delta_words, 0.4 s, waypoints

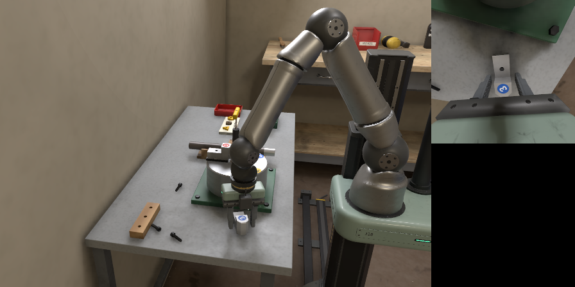R 72 652 833, 0 100 0, 99 0 13, 52. Base. Camera 677, 0 44 90, 100 0 0

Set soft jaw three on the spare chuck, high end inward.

R right 0 close 52 B500500500
